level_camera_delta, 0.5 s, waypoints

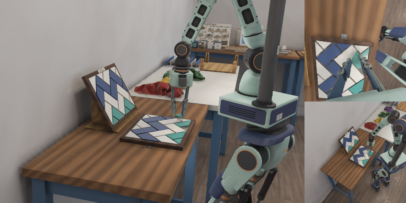R 138 486 1492, 0 100 0, 99 0 10, 30. Base. Camera 554, 1 29 96, 100 -4 0

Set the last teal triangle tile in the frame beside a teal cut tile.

R519509433499542500494 B500500500
